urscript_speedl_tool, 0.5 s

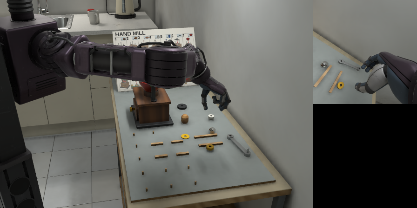R 186 475 889, -1 100 0, 100 1 2, 37, tips 12 15 105, 20 64 105, 5 64 105, -8 34 56, -18 33 50. Base. Camera 656, 0 46 89, 100 0 0

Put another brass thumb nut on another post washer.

speedl(in_tool([0.001, 0.003, 0.216, 0.00, 0.00, 0.00]), a=5)
rq_move(139)
set_thumb([0.000, 0.000, 0.000])
set_index([0.000, 0.000, 0.000])
set_middle([0.000, 0.000, 0.000])
set_ring([0.000, 0.000, 0.000])
set_little([0.000, 0.000, 0.000])
set_base([0.000, 0.000, 0.000])
